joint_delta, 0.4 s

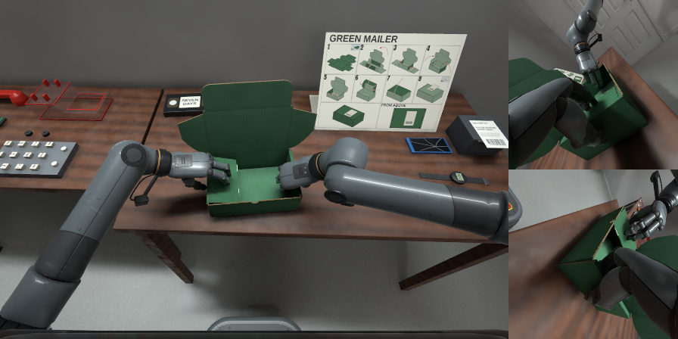R joints 36 62 -67 118 53 -37 -38, 506 -108 35, 45 -8 -89, -8 99 -12, 5, tips 16 33 124, 24 55 123, 6 53 124, -14 43 56. L joints 4 31 -14 113 78 -68 -61, 485 109 70, 17 -34 -93, -12 92 -36, 52, tips 17 -13 123, 27 -81 125, 6 -81 125, -13 -41 66. Torso joints 673. Base. Head 0 54. Camera 121 0 638, 58 0 -81, 0 -100 0

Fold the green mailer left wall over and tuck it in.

R499496496492505502497495t504515495i500499500m500495498r500500501 L489516407569274547574499t500500500i500500500m500500500r500500500 E500500
